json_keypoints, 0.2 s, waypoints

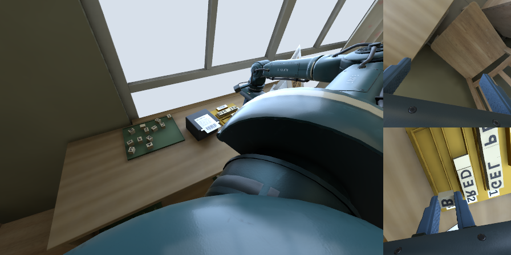R 237 -668 848, 0 1 -100, 91 -42 0, 23. L 549 172 1050, 0 0 -100, 0 100 0, 110. Base. Head -50 45. Camera 82 -62 1292, 46 -54 -71, -76 -65 0
{"right": {"points": [236.6, -668.9, 968.2, 217.2, -659.3, 848.3, 256.3, -677.1, 848.2]}, "left": {"points": [549.1, 172.0, 1169.7, 549.0, 236.8, 1049.7, 549.1, 106.8, 1049.8]}, "base": [0.0, 0.0, 0.000], "head": [-0.866, 0.785]}

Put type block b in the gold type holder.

{"right": {"points": [228.2, -677.2, 962.6, 219.0, -673.2, 842.6, 237.9, -679.8, 842.6]}, "left": {"points": [549.2, 171.9, 1169.7, 549.1, 236.8, 1049.6, 549.2, 106.8, 1049.7]}, "base": [-0.2, -0.1, 0.000]}
